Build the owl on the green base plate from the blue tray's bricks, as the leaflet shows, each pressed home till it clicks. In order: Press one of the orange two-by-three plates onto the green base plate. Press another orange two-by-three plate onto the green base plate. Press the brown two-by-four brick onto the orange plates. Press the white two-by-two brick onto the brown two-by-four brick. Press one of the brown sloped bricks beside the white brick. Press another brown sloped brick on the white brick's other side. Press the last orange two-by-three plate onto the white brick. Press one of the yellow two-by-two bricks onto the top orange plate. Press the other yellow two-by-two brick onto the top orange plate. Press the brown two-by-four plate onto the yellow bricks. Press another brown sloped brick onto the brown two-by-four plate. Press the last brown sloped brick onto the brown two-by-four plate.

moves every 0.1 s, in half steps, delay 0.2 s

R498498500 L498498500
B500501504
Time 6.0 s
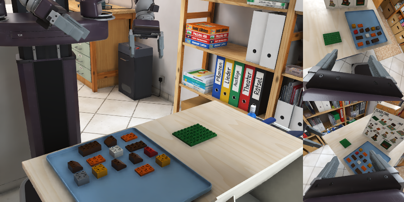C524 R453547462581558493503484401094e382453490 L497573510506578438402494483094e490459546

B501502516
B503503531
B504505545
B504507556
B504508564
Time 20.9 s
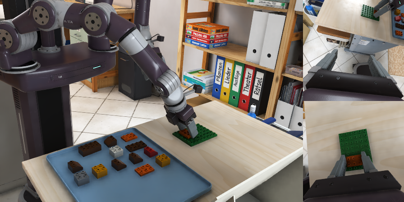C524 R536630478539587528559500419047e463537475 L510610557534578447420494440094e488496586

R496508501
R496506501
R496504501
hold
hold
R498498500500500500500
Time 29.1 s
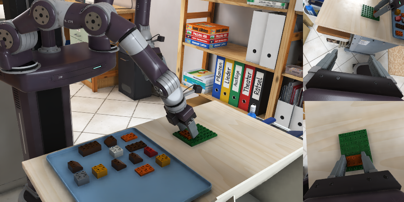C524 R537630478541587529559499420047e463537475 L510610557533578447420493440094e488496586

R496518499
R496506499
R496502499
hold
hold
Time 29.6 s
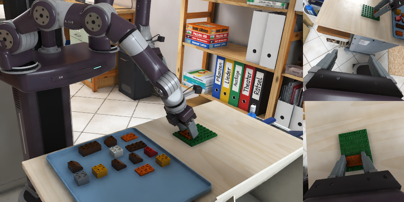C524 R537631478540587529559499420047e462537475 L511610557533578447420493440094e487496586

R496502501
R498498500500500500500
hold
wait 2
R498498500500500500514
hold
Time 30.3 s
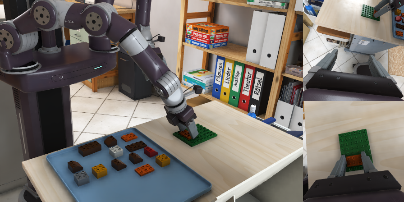C524 R537631478540587529559499420047e462537475 L511610557533578447420493440094e487496586

hold
hold
R498496498
R492478497
R481458494
R455454492
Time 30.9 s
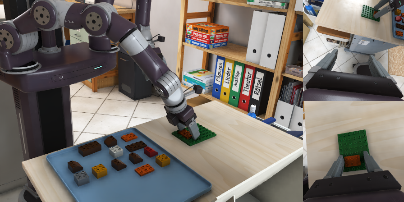C524 R536629477540587529559499420061e462535475 L511610557533578447420493440094e487496586

R426460491500500500493
R418472492500506502500
R431486493499516506500
R449496494497524508500
R463500495497530508500
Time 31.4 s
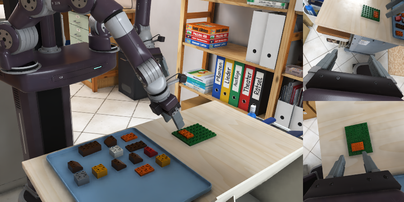C524 R519620475541588524552499415054e452519475 L510610557533578447420493440094e487496586

R471500496497534508500
R473500495497534508500
R473498495497534508500
R473500495497534508500
R475500495499534506500
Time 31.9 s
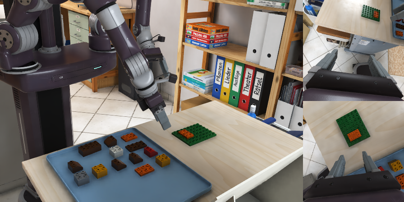C524 R511620473540591509522500402054e449513479 L511610557533578447420493440094e488496586

R475500495499536504500
R475500495498536502500
R473502493500534502500
R473502493500534502500
R473500495500534500500
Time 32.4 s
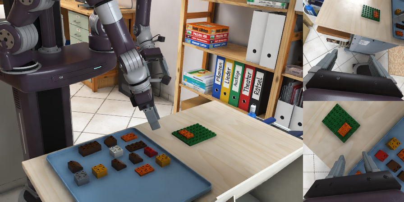C524 R505620472538592496488500401054e449508482 L511610557533578447420493440094e488496586

R471500496500534498500
R471500494498536498500
R473500493498534496500
R473502495498534496500
R469502494498534496500
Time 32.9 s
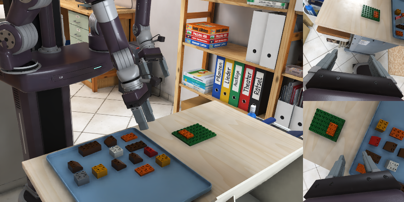C524 R499621470537592484459500409054e446507485 L511610557533578447420493440094e488496586

R469502494495534495500
R469502496495534495500
R469504496495534495500
R469508496495530495500
R469514496496524497500
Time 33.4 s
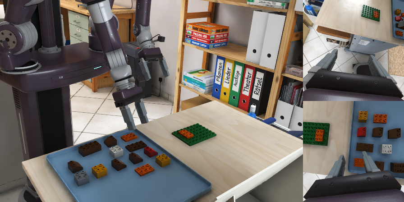C524 R490622469533589468429501429054e443508490 L511610557533578447420493440094e488496586

R479510497496514499500
R490504499
hold
hold
R496516497502506500503
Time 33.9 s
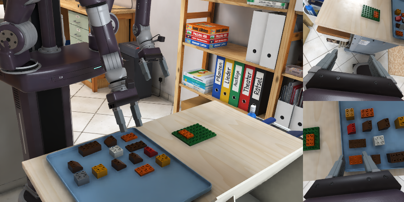C524 R487624469531587463424500436054e443509492 L511610557533578447420493440094e488496586

R493534495502510500500
R494532497
R496522499500502500500
R498510500
hold
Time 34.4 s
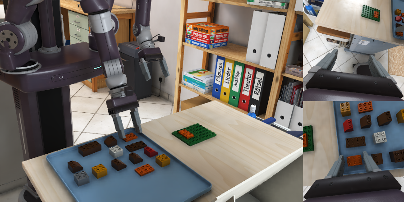C524 R486630468529588462420500439057e446515492 L511610557533578447420493440094e488496586

hold
R498500500502500500460
R498500500502500500460
R498498498500500500460
R498498498500500500490
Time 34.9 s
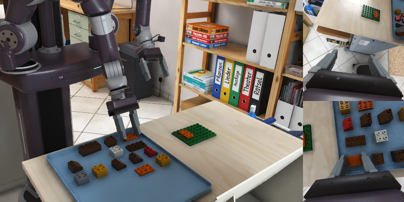C524 R486631468529588463420501440047e446515492 L511610557533578447420493440094e488496586

R498498500500500500490
R498498500500500500490
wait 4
R510476501500494500500
R523456505500484500500
R537460509500474500500
R552472514500466500500
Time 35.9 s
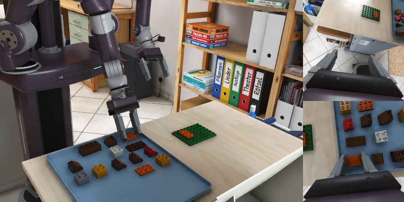C524 R489626469531588464424500435047e445511491 L511610557533578447420493440094e488496586

R556482515500464498500
R554488515500462498500
R552490516502462498500
R550494514502462500500
R552494514500462500500
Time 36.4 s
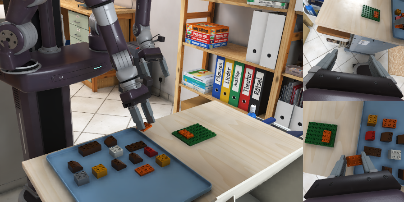C524 R504621473541588476450500413047e447510490 L511610557533578447420493440094e488496586

R550496514500462498500
R548496514502462498500
R548496514502462500500
R548496516500462498500
R548498516500462498500
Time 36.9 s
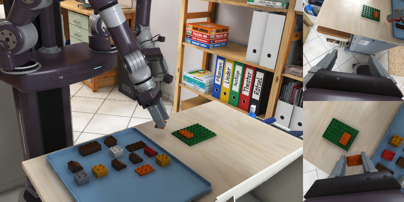C524 R517621477546588491481500402047e452514487 L511610557533578447420493440094e487496586

R548498514502462500500
R548498514502462500500
R548500516500462498500
R548502516500462498500
R550502516502462498500
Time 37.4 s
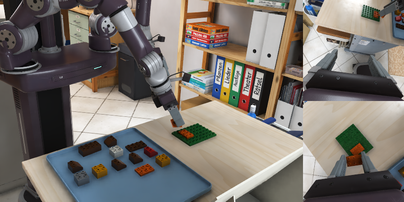C524 R530621481546588508518500402047e458520484 L511610557533578447420493440094e487496586

R552506516502462498500
R555512517502464498500
R550516516502466500500
R536522512500474498500
R521524507500486498500
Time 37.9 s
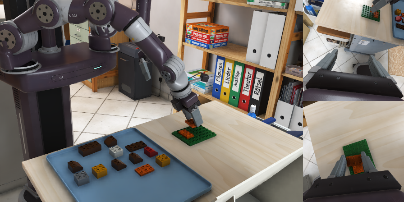C524 R545624486540588524551500414047e466537482 L511610557533578447420493440094e487496586

R510516503
hold
R498498500500500498500
hold
hold
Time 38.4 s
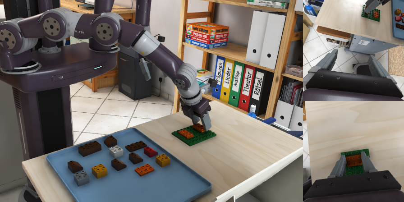C524 R550628487538588528559499420047e468544482 L511610557533578447420493440094e487496586

hold
R494500503500502500500
R492500503502504500500
R494500503
hold
R498502500
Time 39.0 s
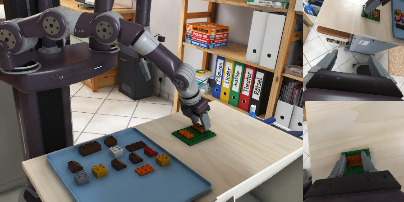C524 R549628488539588528558500419047e467543482 L511610557533578447420493440094e487496586

R498504500
R498510500
R498518500
R496526501500500502500
R496532501
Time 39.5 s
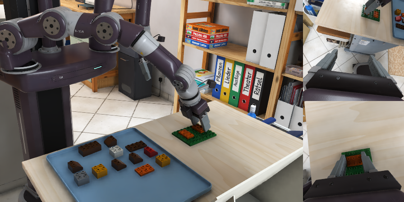C524 R549629488539588528558500419047e468545482 L510610557533578447420493440094e487496586

R496532501
R496530501
R496518501
R496508501498500502500
R496504501
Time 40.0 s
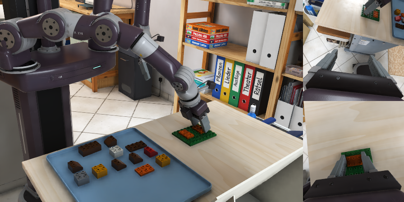C524 R549630488539588528558500419047e468546482 L510610557533578447420494440094e488496586

hold
hold
hold
R498498500500500500500
hold
hold
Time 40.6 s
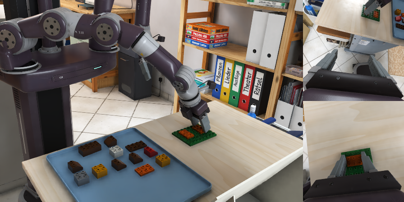C524 R549630488539588527558500419047e468545482 L511610557533578447420493440094e487496586

hold
R498498500500500500514
hold
hold
hold
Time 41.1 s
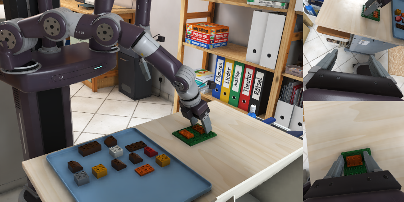C524 R549630488539588527558500419061e468545482 L511610557533578447420493440094e487496586

R496496499
R487480496
R474462489
R449458478
R421466468500498502480
R404476462
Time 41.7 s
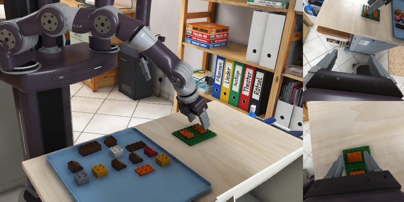C524 R544624485539588527558499419061e465535480 L511610557533578447420493440094e487496586

R398486459
R398494459500498502500
R398498460500496502500
R398500460
R396500461
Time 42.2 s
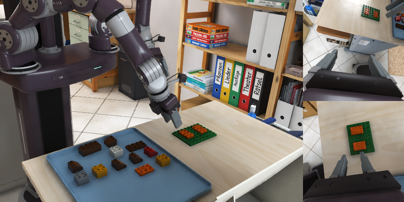C524 R514621473538588528560500420041e452518473 L511610557533578447420493440094e488496586

R396498461500496502500
R396498461
R398500460
R398500460501498504500
R396502461501496504500
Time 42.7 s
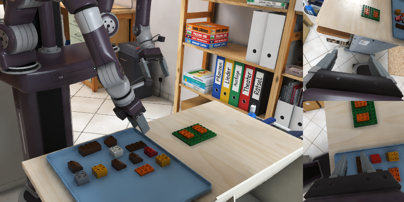C524 R490621463538588529561500421041e437511466 L511610557533578447420493440094e488496586

R398504460
R405504464498498502500
R413506469
R430512475500498502500
R447514480
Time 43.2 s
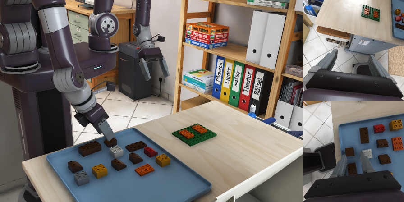C524 R464622453537588529562500422041e423508458 L510610557533578447420493440094e488496586

R468510488
R487504496
hold
hold
hold
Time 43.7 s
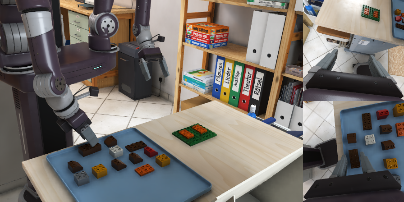C524 R456624450536588530563501422041e419510455 L510610557533578447420493440094e488496586

R498516500498500500500
R498530498496498501500
R500528498
R500520500
R498512500
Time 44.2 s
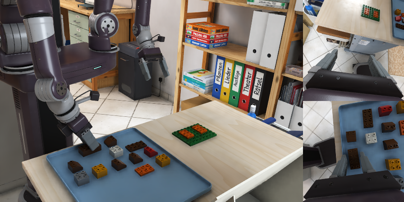C524 R456629450535589529564500423041e421513453 L510610557533578447420493440094e488496586

R498506500
hold
hold
hold
R498498500500500500460
hold
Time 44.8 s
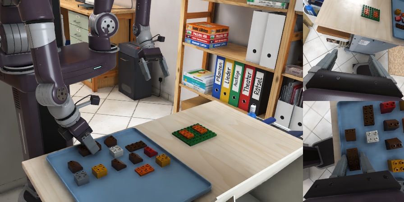C524 R456631450535589529564500423041e421515453 L510610557533578447420493440094e488496586

hold
hold
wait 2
R509476505
R523454509
R551454520500502500500
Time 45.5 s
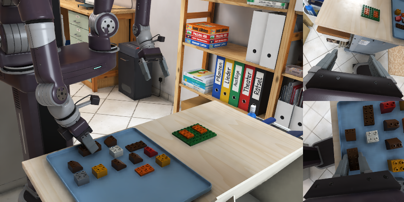C524 R458627451535589528563500423031e421513454 L510610557533578447420494440094e488496586

R578464528
R591476533
R595486534502502498500
R597494534502504498500
R597496534
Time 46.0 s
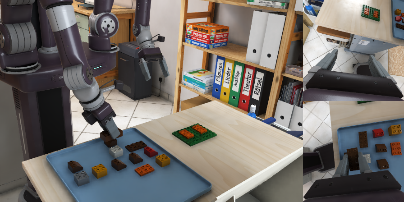C524 R481620459535590528562500422031e431509462 L511610557533578447420494440094e487496586

R597498534500502498500
R597498534500504498500
R597498534
R597498532500502498500
R597500532500502498500
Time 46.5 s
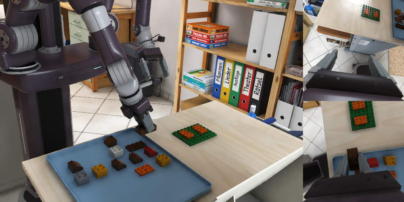C524 R508620468535590527560500420031e446514469 L511610557533578447420493440094e487496586

R595500534
R595502534499504496500
R591506531
R578510528
R565516522500502498500
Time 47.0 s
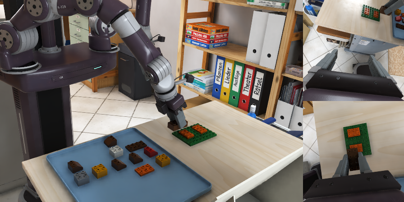C524 R531621477536590526559500419031e459526476 L511610557533578447420493440094e487496586

R544520515
R525520509
R511514505
hold
R498498498
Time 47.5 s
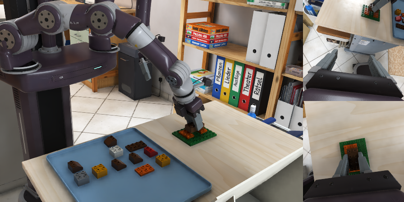C524 R543626481536590526558500419031e465537479 L511610557533578447420493440094e487496586

hold
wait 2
R498500500
R496502501
R496504499
R498506498
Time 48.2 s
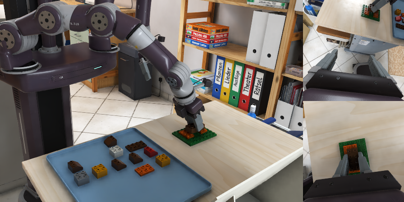C524 R543626481536590526558499419031e465537478 L511610557533578447420493440094e487496586

R498510500
R498518500
R496526501500500502500
R496534501
R496526501
